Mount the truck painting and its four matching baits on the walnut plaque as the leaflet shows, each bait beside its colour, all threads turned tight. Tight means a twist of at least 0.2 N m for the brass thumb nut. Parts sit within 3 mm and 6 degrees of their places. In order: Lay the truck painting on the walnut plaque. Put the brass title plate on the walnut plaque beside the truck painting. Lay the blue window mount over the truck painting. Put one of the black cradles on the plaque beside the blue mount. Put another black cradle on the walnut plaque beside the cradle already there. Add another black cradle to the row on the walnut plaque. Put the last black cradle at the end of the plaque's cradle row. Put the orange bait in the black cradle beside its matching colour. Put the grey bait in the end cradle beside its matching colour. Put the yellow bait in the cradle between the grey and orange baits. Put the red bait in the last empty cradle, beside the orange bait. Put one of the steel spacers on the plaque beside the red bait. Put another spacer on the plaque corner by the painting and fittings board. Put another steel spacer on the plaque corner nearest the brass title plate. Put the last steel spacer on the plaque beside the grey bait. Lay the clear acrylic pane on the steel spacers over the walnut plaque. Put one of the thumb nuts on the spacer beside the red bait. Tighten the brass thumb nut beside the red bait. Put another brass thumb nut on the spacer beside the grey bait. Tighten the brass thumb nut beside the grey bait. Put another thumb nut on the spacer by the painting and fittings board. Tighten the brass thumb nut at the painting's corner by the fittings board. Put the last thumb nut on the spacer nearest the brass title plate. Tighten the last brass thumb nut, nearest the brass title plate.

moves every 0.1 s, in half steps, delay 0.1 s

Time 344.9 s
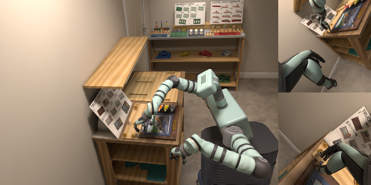C532 R474759542506600505402505520024t513521605i520557605m505557605e536703599 L523747464500600500585500448041t513498604i512424605m505463562e608720423

hold
hold
hold
R499480502500494500500
R498464501498484501500
R493466502498468501500
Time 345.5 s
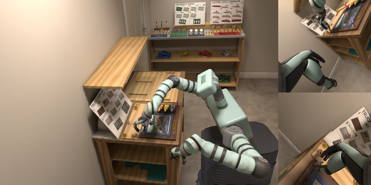C532 R474756542506600505402505517024t513521605i520557605m505557605e536702601 L523747464500600500585500448041t513498604i512424605m505463562e608720423

R489474501498454501500
R487484501495444503500e484522541
R485494500493438502500e482530543
R485498500496438501500
R485502502495442503500
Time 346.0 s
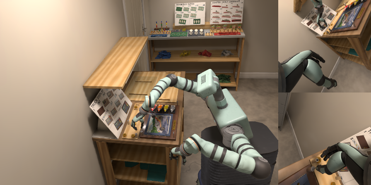C532 R470752542503600503405503468024t513521605i520557605m505557605e532708612 L523747464500600500585500448041t513498604i512424605m505463562e608719423

R487508501495448503500
R489512501496454501500
R494518500496462501500
R496522501498470501500
R498522501498480499500
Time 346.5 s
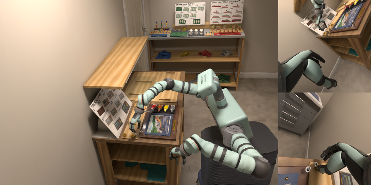C532 R466756541500600501428500430024t513521605i520557605m505557605e528719616 L523747464500600500585500448041t513498604i512424605m505463562e608719423

R499520502498490499500
R501512502
hold
hold
hold
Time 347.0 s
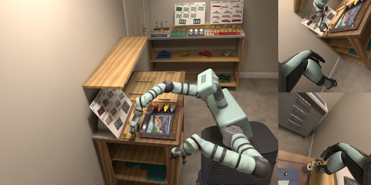C532 R466760541500600500433500425024t513521605i520557605m505557605e527722616 L523747464500600500585500448041t513498604i512424605m505463562e608719423

hold
R505512504
R505524504499500502500
R505524504
R503518503
R503508503
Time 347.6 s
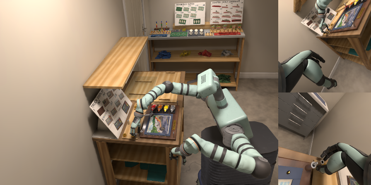C532 R466765541500600500433499425024t513521605i520557605m505557605e527725618 L523747464500600500585500448041t513498604i512424605m505463562e608719423

hold
hold
Rt500504500i500498500m500497500
Rt500506500i500496500m500495500
Ri500496500m500495500
Rt500506500i500495500m500495500
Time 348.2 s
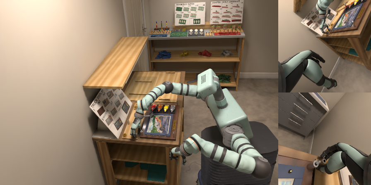C532 R466766542500600500433499425017t513525605i520555605m505554605e527725618 L523747464500600500585500448041t513498604i512424605m505463562e608719423

Rt500505500i500495500m500495500
Rt500505500i500495500m500495500
Rt500502500i500495500m500499500
Rt499500499i500495500
Rt500503499i500498500m500498499
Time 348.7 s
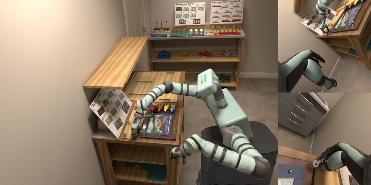C532 R466766542500600500433499425008t513529605i520549606m505550606e527725618 L523747464500600500585500448041t513498604i512424605m505463562e608719423

Rt500508498i499499499m500495498
Rt501511497i499499499m500494498
Ri499498499m500495498
R502494501t500508498i499497499
R502482501i499496499
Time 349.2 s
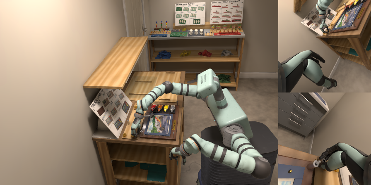C532 R466766541500600500433500425006t513531605i520549605m505550606e527725618 L523747464500600500585500448041t513498604i512424605m505463562e608719423

R504466501
R512446501t500509498
R523430500t500509497e508464494
R547428497e513452504
R571434491
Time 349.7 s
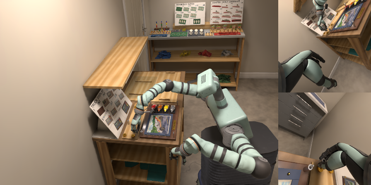C532 R469753541499600500433499426006t513531605i520548606m505550606e529716619 L523747464500600500585500448041t513498604i512424605m505463562e608719423

R591456488i499496498m500494497
R603480488t501510497i499495498
R608492487
R608496487t501511496
R606498486
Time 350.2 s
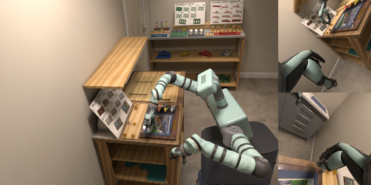C532 R495745537499600500433499426006t513530605i520548605m506549606e535705626 L523747464500600500585500448041t513498604i512424605m505463562e608719423

R599498487
R589500488e517470492
R580502489
R566504494
R551508496
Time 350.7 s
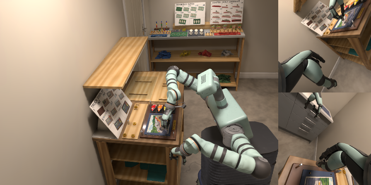C532 R520746533499600500433499426005t513531605i520548605m506549606e540697625 L523747464500600500585500448041t513498604i512424605m505463562e608719423

R537512496
R523512498501500498500
R510506501
R504500501
hold
